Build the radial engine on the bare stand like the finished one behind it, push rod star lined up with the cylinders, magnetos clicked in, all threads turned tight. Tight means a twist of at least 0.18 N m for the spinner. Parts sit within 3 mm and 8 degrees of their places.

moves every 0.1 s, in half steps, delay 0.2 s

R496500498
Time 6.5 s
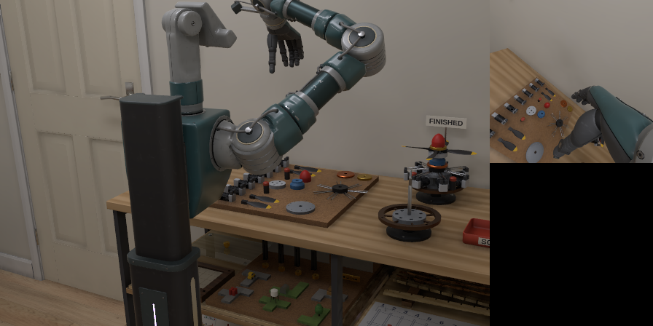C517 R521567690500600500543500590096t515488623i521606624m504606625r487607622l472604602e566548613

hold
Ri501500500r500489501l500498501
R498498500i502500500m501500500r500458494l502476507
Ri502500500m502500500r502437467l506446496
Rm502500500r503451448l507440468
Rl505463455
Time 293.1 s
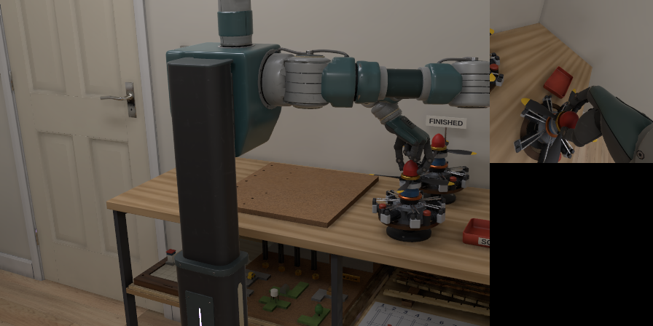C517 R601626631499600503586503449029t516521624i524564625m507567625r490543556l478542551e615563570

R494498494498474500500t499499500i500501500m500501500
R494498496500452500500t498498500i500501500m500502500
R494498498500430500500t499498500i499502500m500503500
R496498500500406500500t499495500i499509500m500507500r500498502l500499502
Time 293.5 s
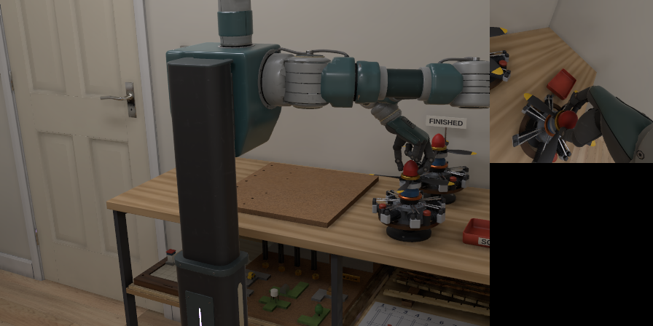C517 R601626630498600502592503461034t517519625i525567626m507569626r490543556l478542551e615562568

R496500504502388498500t499497500i499511499r500499504l501498503
R496500504502380498500t499500500i499508499r500499504l501497504
R494498500502380498500i500502500r501497504l501499504
R496498500502388500500t500502500i500499500r500499505l500500504
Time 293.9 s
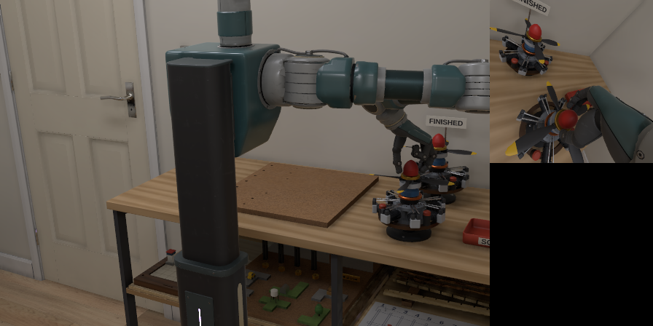C517 R600626630497600501596503528046t515515625i524577625m507576626r490541559l478540554e613561552

R496498500504398500500i500498500r500500504
R496498502504408500500r500501503l500500502
R496498502504418500500
R498498502502424500500r500500501l501500501
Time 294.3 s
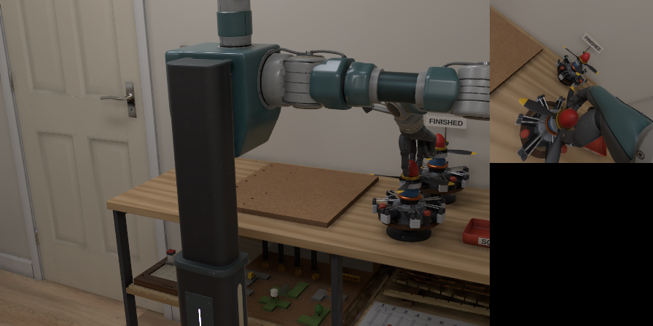C517 R599626630497600500550502587044t515517625i524576625m507576626r490540565l478539558e605559531

R498500500502428500500
R498498500504428500500
R496498500502426500500
R496498500502426498500
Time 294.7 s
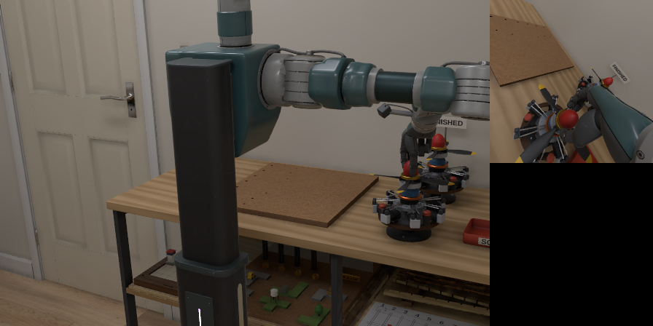C517 R599626631497600500499500600044t515517625i523576625m507576626r490540566l479539559e603558527

R496500500502418500500
R496500498502408500500
R496498498502396500500
R496500498502388500500
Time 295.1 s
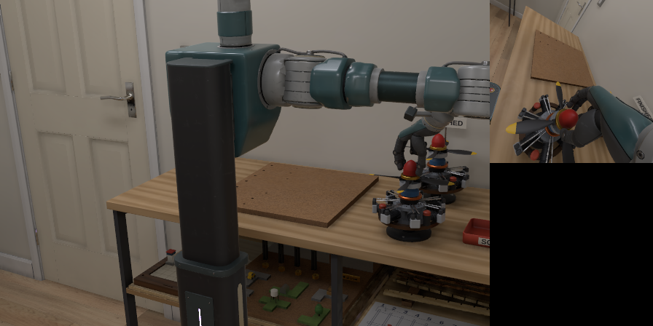C517 R600626630498600500454499589044t515517625i523576625m507576626r490540566l479539559e606559532

R496498498502382500500
R498498498502378498500e528490604
R498498498502378498500
R500496496500378498500
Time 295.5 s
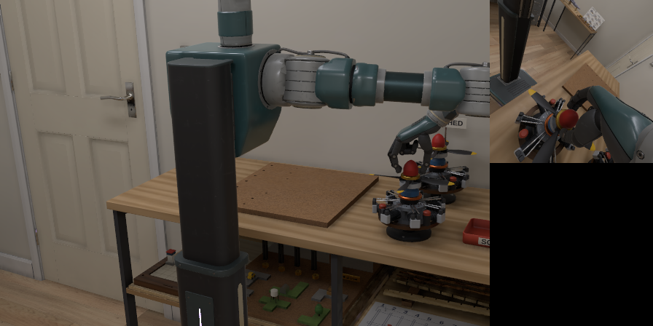C517 R600626630498600501402498521044t515517625i523576625m507576626r490540566l479539559e612562548

R498500494500378498500e507498587
R500498496500380498500
R500498496500390496500
R500500498500410496500
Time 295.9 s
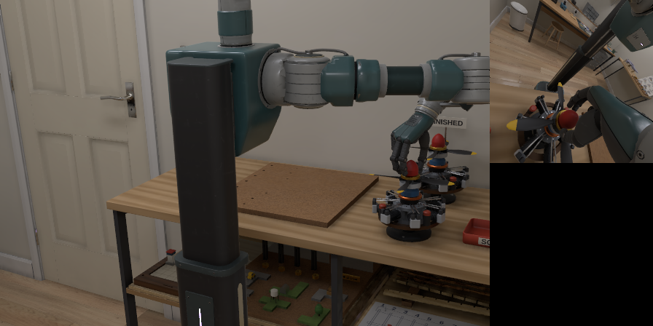C517 R600626630498600502420499440044t515517625i523576625m507576626r490540566l479539559e615560567

R500500498500438498500e500492526
R498500498500470500500
R498498500
hold
